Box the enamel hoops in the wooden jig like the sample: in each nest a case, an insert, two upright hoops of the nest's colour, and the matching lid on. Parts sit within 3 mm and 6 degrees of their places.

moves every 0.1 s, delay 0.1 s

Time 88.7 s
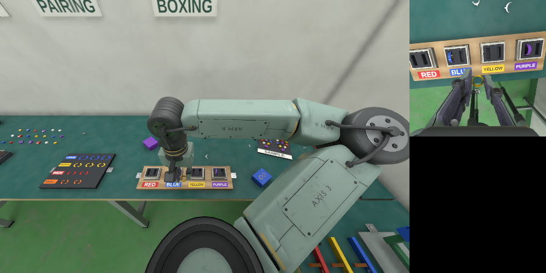C545 R478606308501600503600499493023e570546294 E500545

R461509485498494501500
R477511490498496501500
R491507496
R497503499
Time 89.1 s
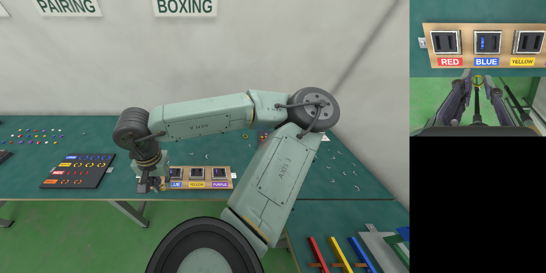C545 R464610303501600500600499500023e553546313 E500545

hold
hold
R499510500
R499519500
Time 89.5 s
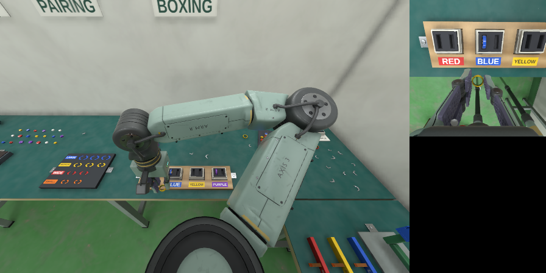C545 R463610303500600500600500500023e553547313 E500545

R500520500
R500514500
R500510500
R500508500
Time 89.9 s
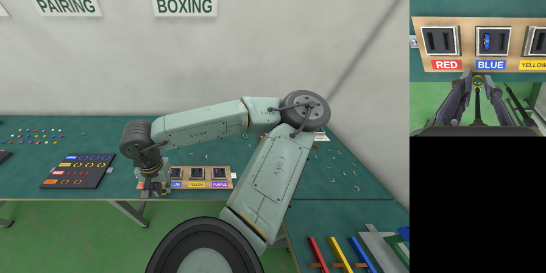C545 R463618303500600500600500501023e552549315 E500545

R500504503
R500501505
R500498505
R500496504
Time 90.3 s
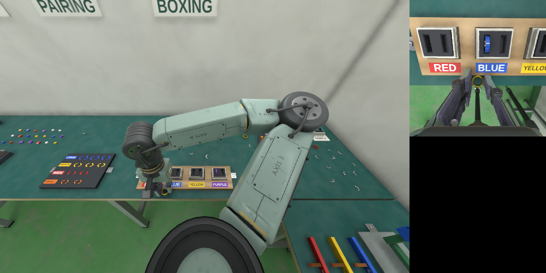C545 R463619304500600499600500501023e552550315 E500545

R500495505
R500497506
R500498506
R500500506
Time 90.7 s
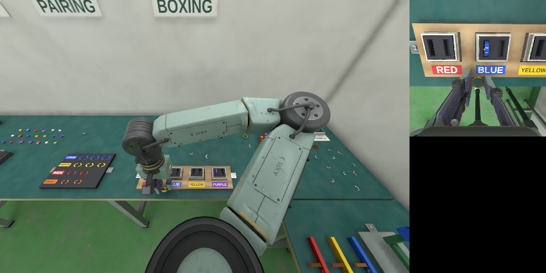C545 R463617306500600499600500501023e553550315 E500545

R500501507
R500501507
hold
R500499501
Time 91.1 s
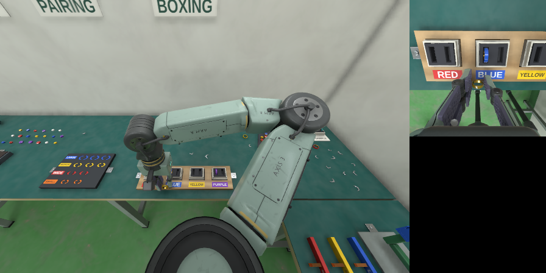C545 R463617308500600499600500500023e553550315 E500545

R500488500
R501477500501502500500
R505477502501510500500e507492491
R511482505500521500500e512504492
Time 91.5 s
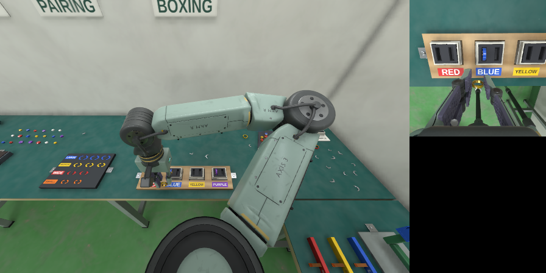C545 R463611308500600501600500498023e553548314 E500545

R517488508500530500500e517504487
R521492509500534500500e520495478
R523495509500536500500
R523497510500536500500e520500478
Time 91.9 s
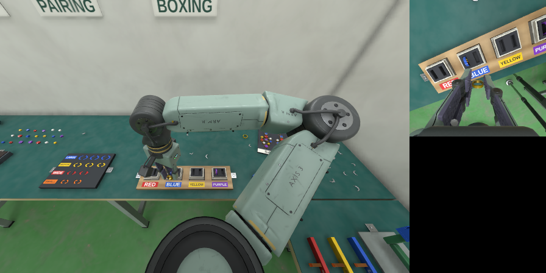C545 R471606312500600500590500456023e560548307 E500545

R524498511500537500500e519508482
R524499511500536500500e518503479
R524499510500536499500
R522499510500536499500
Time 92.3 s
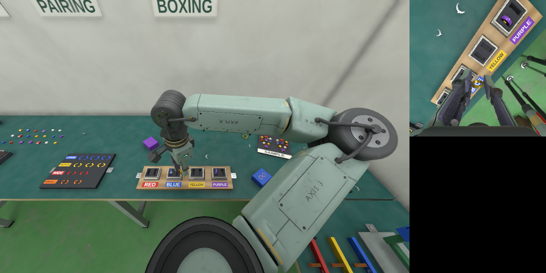C545 R481606316500600500554500416023e569549298 E500545

R520501509500534500500e512501481
R518502508500532500500e512510487
R512505505500523500500e507508493
R506507502500513499500
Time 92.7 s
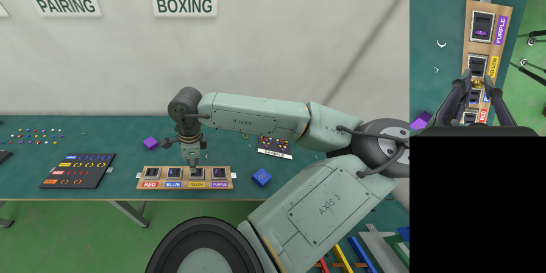C545 R489606320500600500509500400023e574548289 E500545

R502505501500506499500
hold
R500500500
hold
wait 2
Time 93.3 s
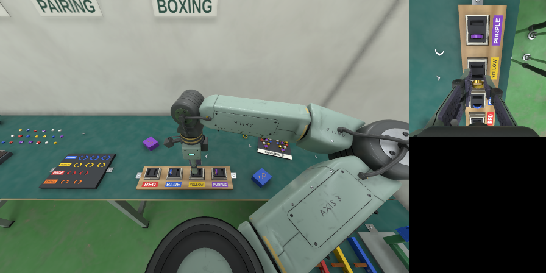C545 R490608320501600500500500400023e574549288 E500545

R501510501500499500500
R502519502
R501517501500499501500
R500509500
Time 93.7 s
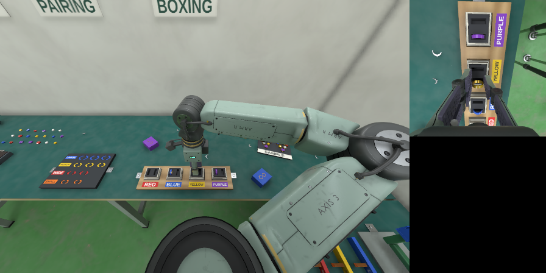C545 R491613321500600500501500400023e575550289 E500545

R500505500
R500504500
hold
hold
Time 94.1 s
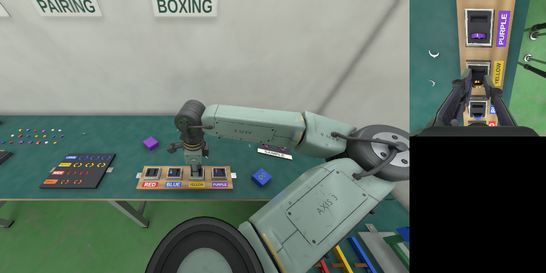C545 R491615321500600500502500400023e575552289 E500545

R500500500
hold
R500500500500500500509
hold
hold
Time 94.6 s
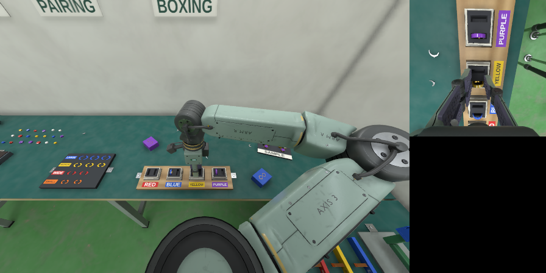C545 R491615321500600500502500400026e575552289 E500545

hold
R500498501
R502489502500498500500
R507480506500496499505
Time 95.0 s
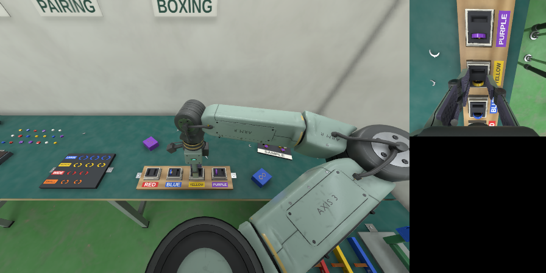C545 R491614321500600500502500400032e575552289 E500545

R521481519501489498500
R535487532500482498500
R544492540500478497500
R547494542501478497500
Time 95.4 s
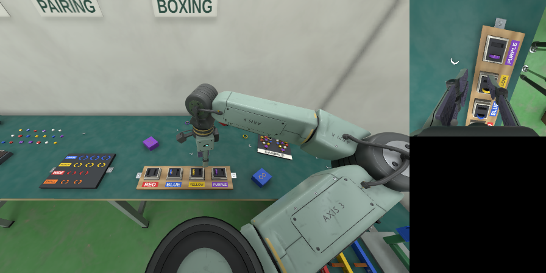C545 R501607330502600500521500402037e577553286 E500545

R548496543501478497500
R547499543501479497500e502495492
R547500543502479496500e500491494
R548499544503478496500e501500498
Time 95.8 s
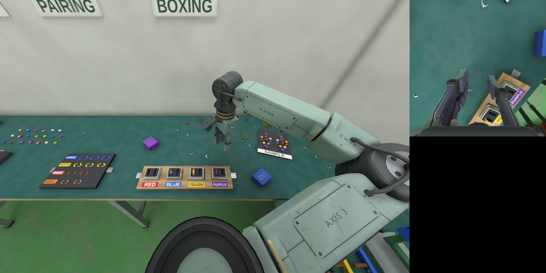C545 R521606349505600503550500414037e580557283 E500545

R547501543503478497500
R546503543503478497500
R545504542503478497500
R541506539503479498500
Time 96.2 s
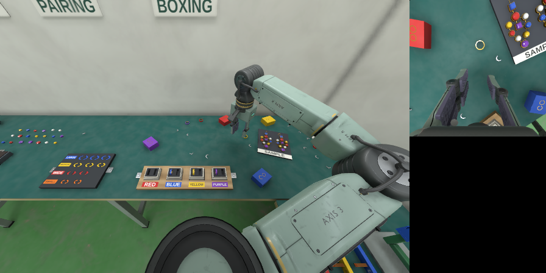C545 R541606367507599508575500434037e580559284 E500545

R531510528503483498500
R517512516502489498500
R506508507502495499500
R501503503
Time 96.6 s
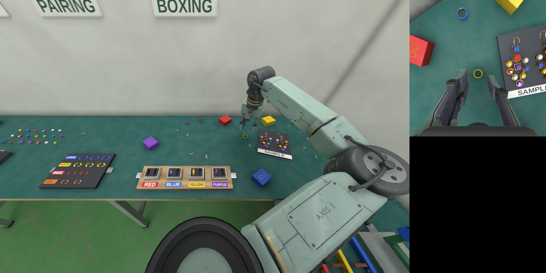C545 R552610377506599511587500451037e580563286 E500545

hold
hold
R500512499
R500523498
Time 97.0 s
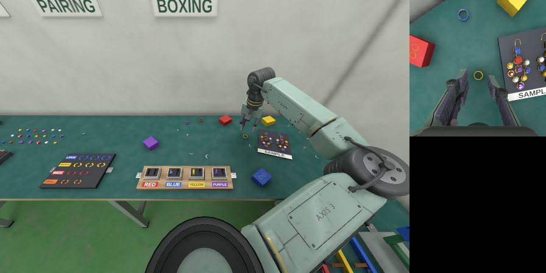C545 R552610377506599513587501451037e580564286 E500545

R500525499
R499517500
R500511499
R500508499
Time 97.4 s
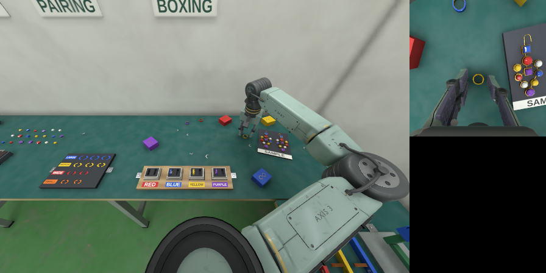C545 R552620377506599512587501451037e581568286 E500545

R500505500
R500503501500499500484
hold
R500501500
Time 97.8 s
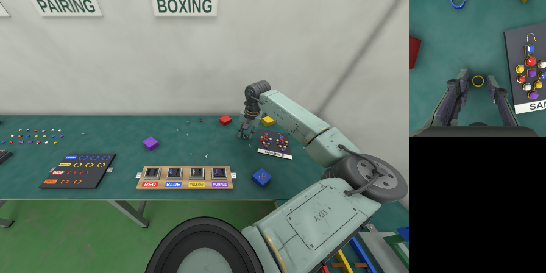C545 R552622377506599512588500452033e581569285 E500545

hold
R500498499
R500487500
R499475499
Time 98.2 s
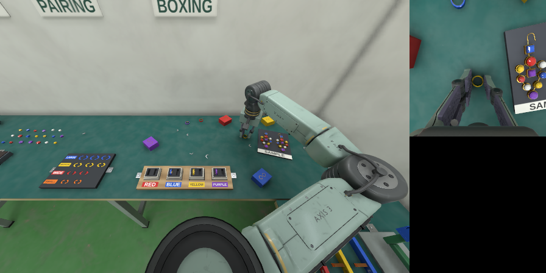C545 R552621376506599512588500452023e581569285 E500545

R493470494500499500500
R484473487499497500500
R470480476498495500500
R459487466498493501500
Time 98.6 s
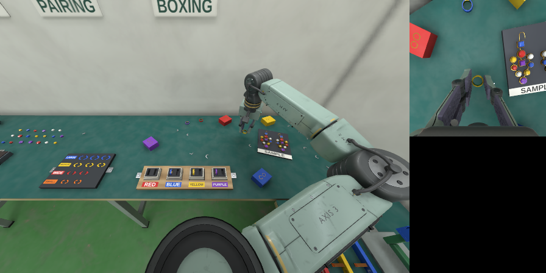C545 R547609373506599512589500455023e581564285 E500545

R453492461498492501500
R450494459497492501500
R451496459497492501500
R451497460497492501500
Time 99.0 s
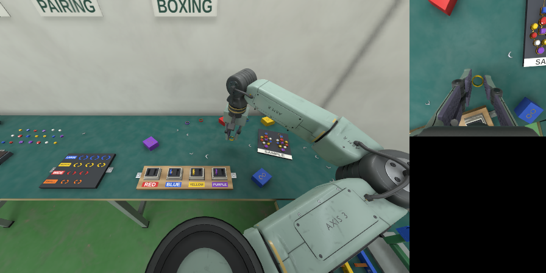C545 R527606356504599510594500465023e581560281 E500545

R450498460497493501500
R449499459497493502500
R450500459497492502500
R451500459497492501500
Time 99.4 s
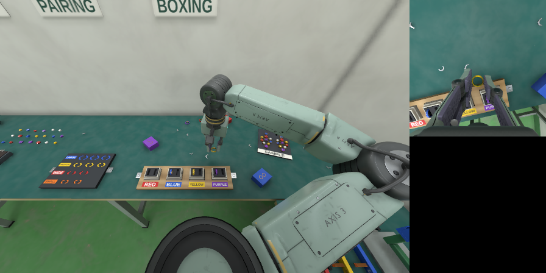C545 R506605339502600507597500476023e580557284 E500545

R450500460497492501500
R450501460497493501500
R450502459497493501500
R450503459497492501500
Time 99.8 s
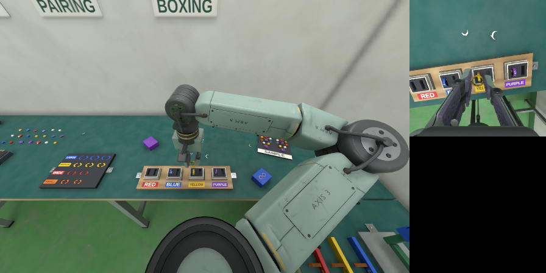C545 R485605321501600504599499486023e573553294 E500545

R452504461497491501500
R455506464497492501500
R468509475498494502500e470502529
R481511485498496502500e481517524
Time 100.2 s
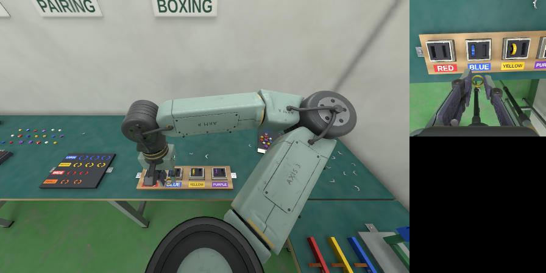C545 R467607306501600501600499498023e558546308 E500545

R491508493e491517515
Re496508506
R499500500500500500500
R500500500
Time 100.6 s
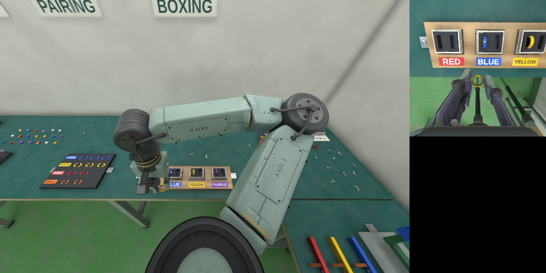C545 R463610303500600500600500500023e553551315 E500545

R500502500
R500510500
R500518500
R500518500
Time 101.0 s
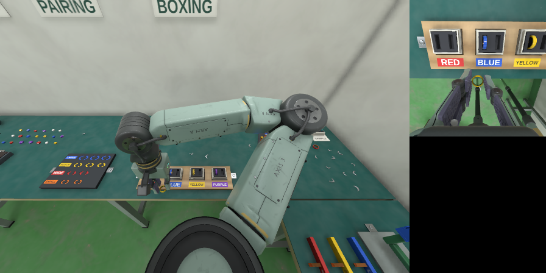C545 R463613303500600500600500500023e553551316 E500545

R500514500
R500510500
R500508500
R500504503
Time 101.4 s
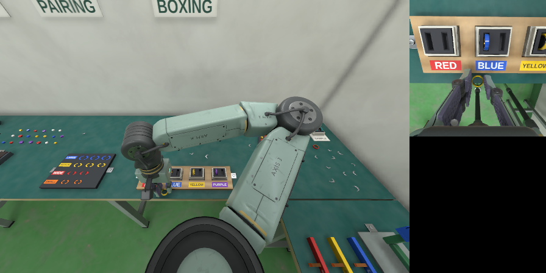C545 R463619303500600500600500501023e552554317 E500545

R500501505
R500498504
R500496504
R500496505
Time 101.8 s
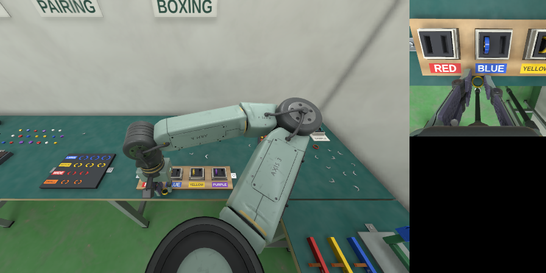C545 R463619304500600500600500501023e553555317 E500545

R500497506
R499498507
R499499507
R499501507
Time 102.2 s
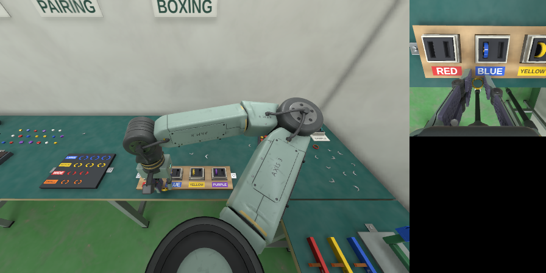C545 R463618306500600500600500501023e553554316 E500545

R500501506
hold
R500499501
R500489500
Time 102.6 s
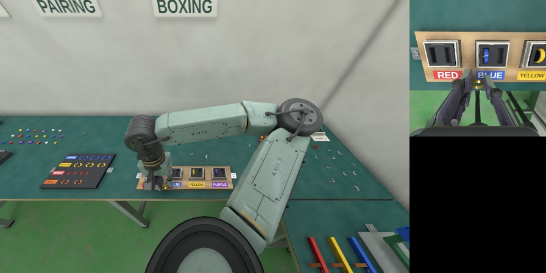C545 R463618308500600500600500501023e553555316 E500545

R501478500500501500500
R507476502500510500500
R514481505500521500500
R521488508500530500500
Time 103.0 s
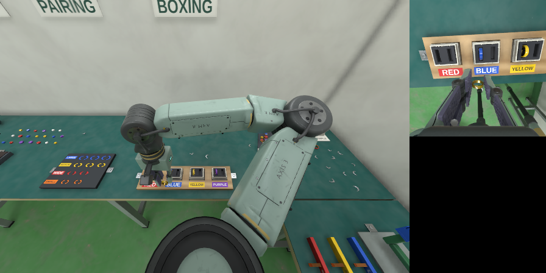C545 R465610309500600500600500491023e555552314 E500545

R526492509500534500500
R528495510500536500500
R528497510500536500500
R529498510500536499500e521505475
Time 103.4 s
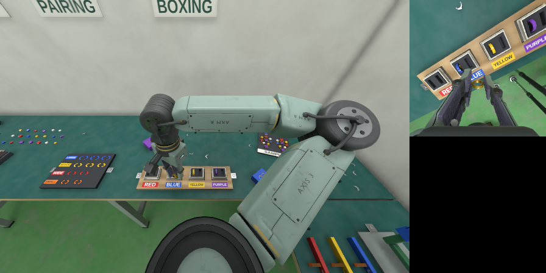C545 R476606313499600500583501444023e564548302 E500545

R529498510500536499500e520508476
R528499510500536500500
R528500510500535500500
R526501509500534499500
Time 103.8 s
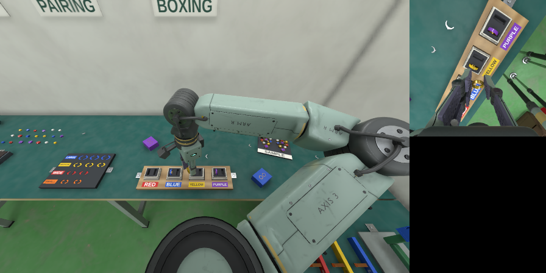C545 R488605317499600500542500409023e573549290 E500545

R522502508500531499500
R514505505500523499500e506498487
R507507502501513500500e504506496
R503505501501506500500e503506499
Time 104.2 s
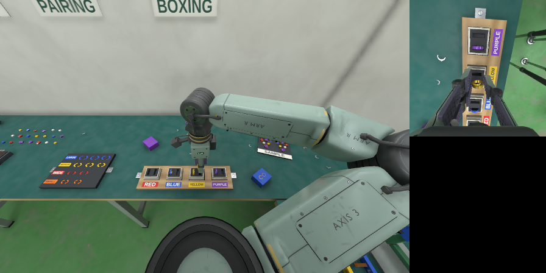C545 R496607320500600500504500400023e577546281 E500545

hold
R500500500
hold
R500502500
R500509501
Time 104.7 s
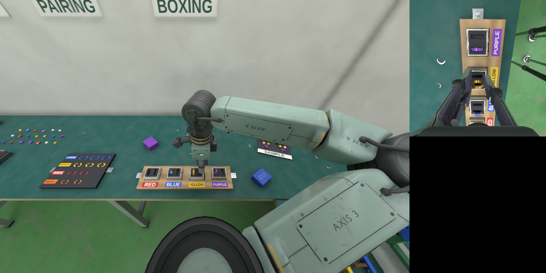C545 R497608320500600500501500400023e578548281 E500545

R500516502500499500500
R500514502
R500509501
R500506500
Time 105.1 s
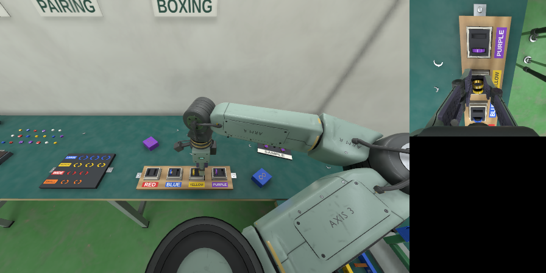C545 R497613321500600500502500400023e578550282 E500545

R500506500
hold
hold
hold
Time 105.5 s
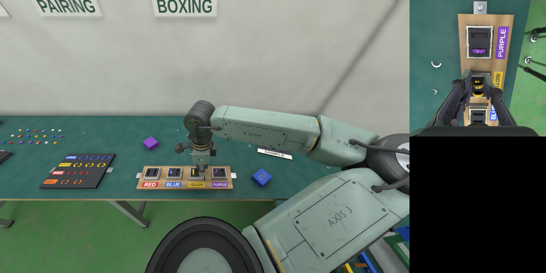C545 R497615321500600500502500400023e578551282 E500545

R500500499500500500509
hold
R500500500
hold
